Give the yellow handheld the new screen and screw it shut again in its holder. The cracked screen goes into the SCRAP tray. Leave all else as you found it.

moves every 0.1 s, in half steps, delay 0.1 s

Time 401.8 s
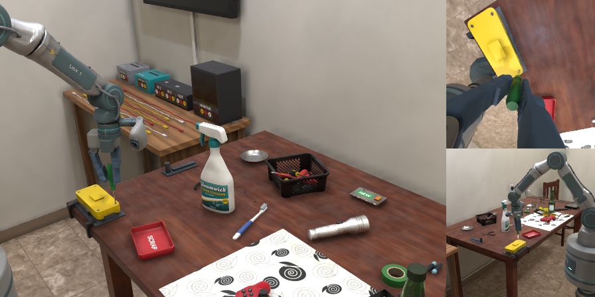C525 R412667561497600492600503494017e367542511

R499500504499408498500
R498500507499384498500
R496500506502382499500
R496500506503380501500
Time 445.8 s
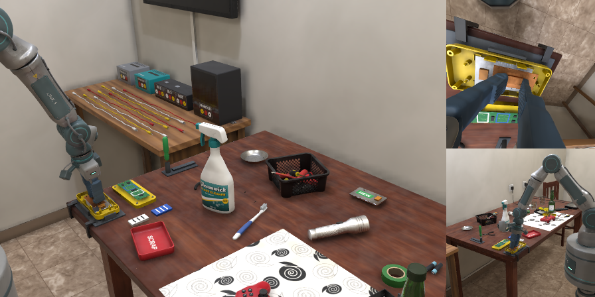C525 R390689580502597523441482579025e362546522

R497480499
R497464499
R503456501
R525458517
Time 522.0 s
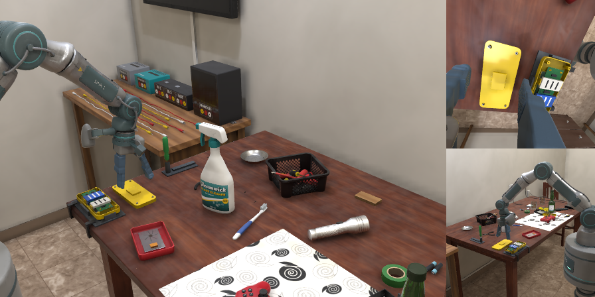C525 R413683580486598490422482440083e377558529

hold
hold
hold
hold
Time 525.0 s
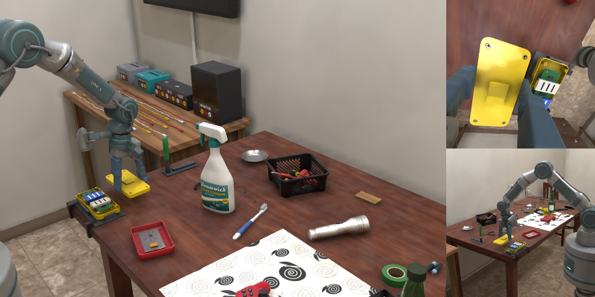C525 R408682576486599490423483438074e375556527

R422478435498504501500
R445504453
R468528475
R489526491
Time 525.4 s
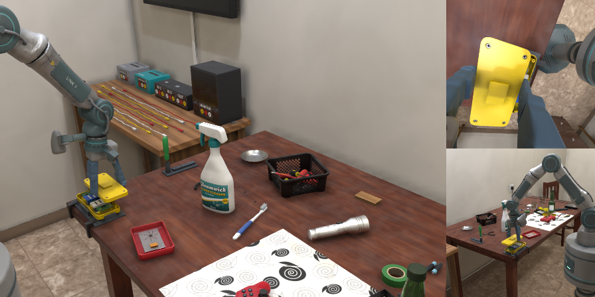C525 R395680565487599489422483440074e367546520

hold
R499496498502500499500
hold
hold
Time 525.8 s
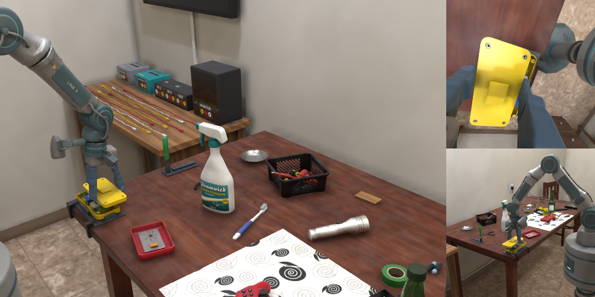C525 R394683565486598489422482440074e368547521

R497498499
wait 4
R484498490
R472500484
R467502483
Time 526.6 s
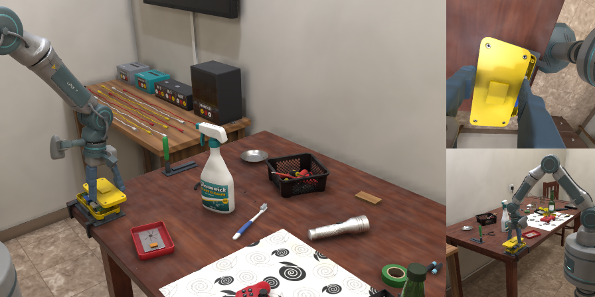C525 R394683564486598490422482440074e367547521

R475502489
R487504494
R494506496
R497506497
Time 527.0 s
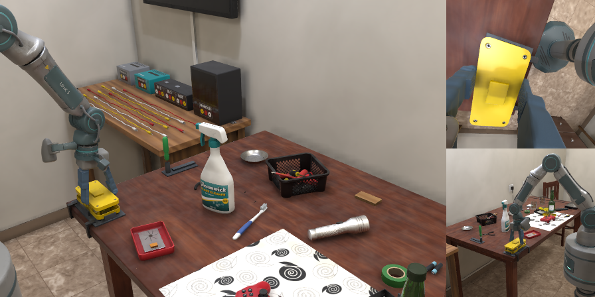C525 R389684562486599490422483440074e365545520

R497506499
R496502501
R494500502
R495498497
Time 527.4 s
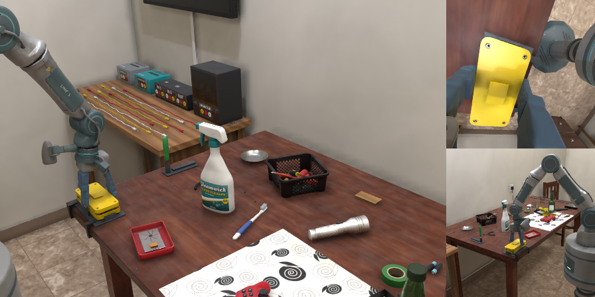C525 R389686562486598489422482440074e366546521

R498498492
R504498492
R507498496
R505498503
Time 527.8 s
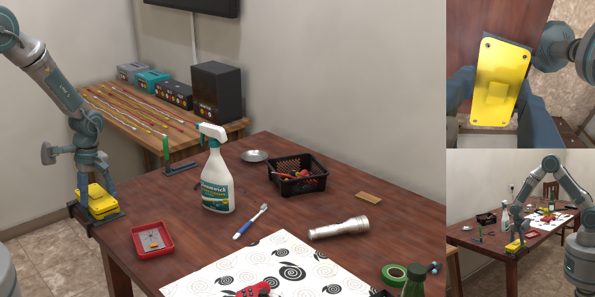C525 R388686561486598490422483440074e366546521

R500498506
R496498506
R490496501
R492496496
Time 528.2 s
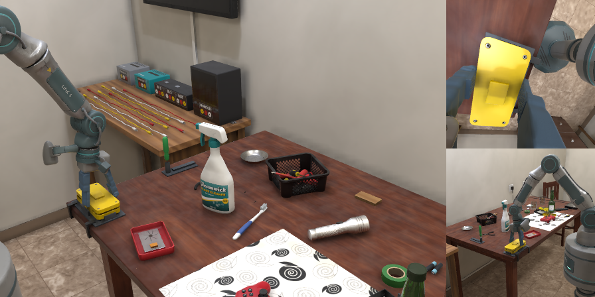C525 R389686562486598489422482440074e366547522

R495496491
R500498494
R502498499
R503500501
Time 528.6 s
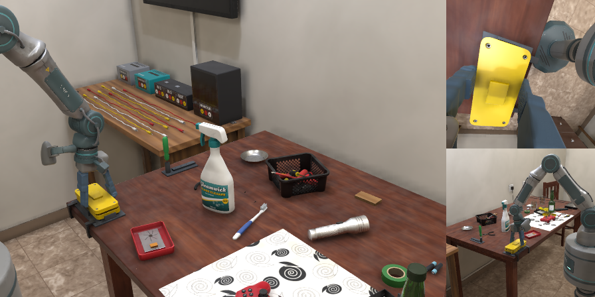C525 R388686562486598490422483440074e366546521

hold
hold
R497498499
hold
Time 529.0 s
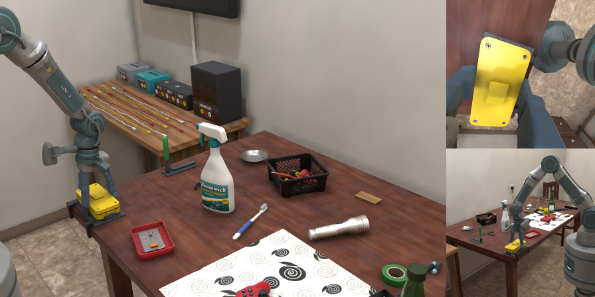C525 R389686562486598490422483440074e366546521

hold
hold
R497502499
R497506499
R499510498
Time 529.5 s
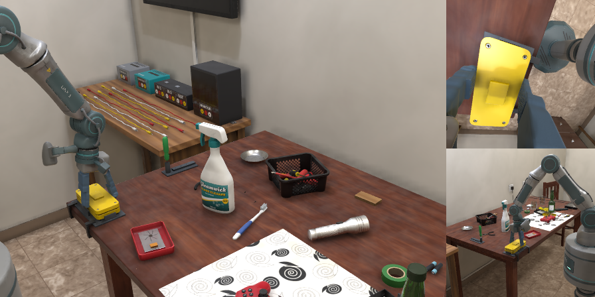C525 R389687562486598490422483440074e366547522

R499510496
R499514496
R499518496
hold
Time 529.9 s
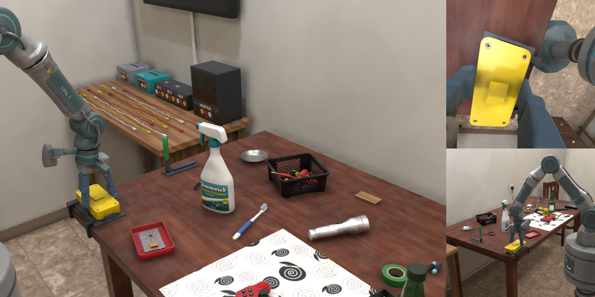C525 R389687562487599491422484440074e366547522

hold
R499508498
R499500498500500500510
R499498498500500500509
hold
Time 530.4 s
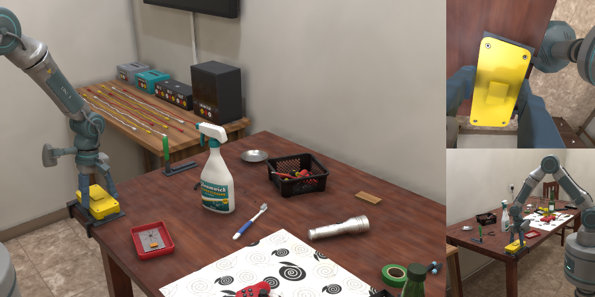C525 R389687562486599490422483440074e366547522

hold
R499498498
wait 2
R497476499
R501454502500500500460
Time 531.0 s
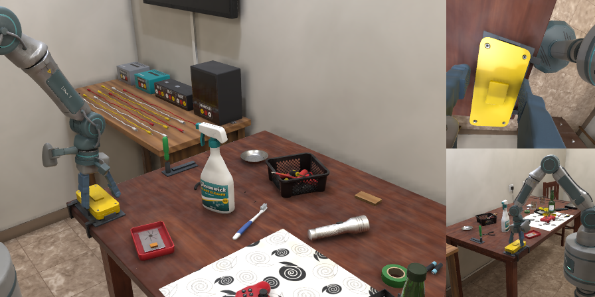C525 R389687562486599490422483440083e366547522

R519438527502510499460
R542442558504520499460
R560448581507526496464
R565456588507528496500
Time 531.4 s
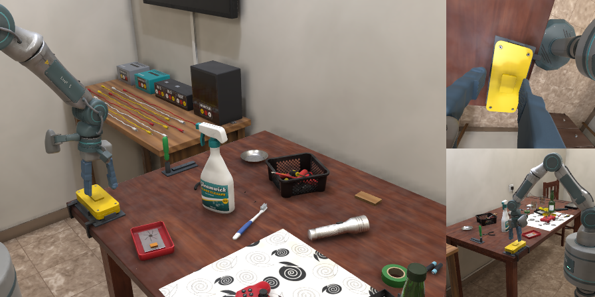C525 R393677568486599492418484445049e365544519

R565458588506530494500
R567460589506530494500
R567460589508530493500
R567458589508530493500
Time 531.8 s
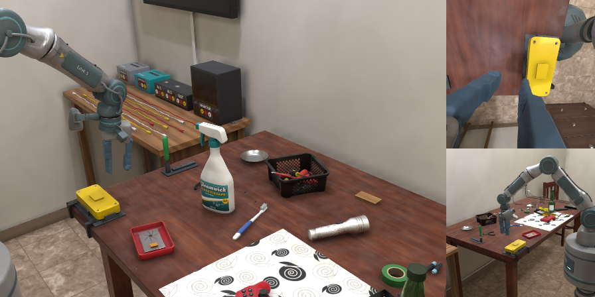C525 R406669586488599498408489462038e369549523

R567458588506530494500
R567458588506530494500
R567460589506530492500
R567458589506530492500
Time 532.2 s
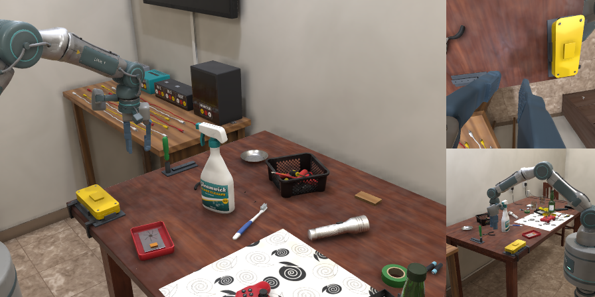C525 R421661604492600504402493483038e375558530

R565462588506530492500
R563470583506528492500
R545498559504520492500
R523524532503512495500
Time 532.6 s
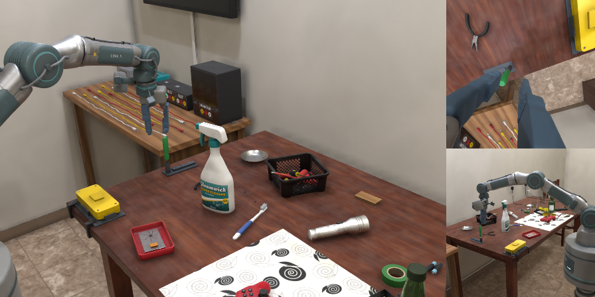C525 R434653622498600508400498503038e381575540

R506524511
hold
hold
hold
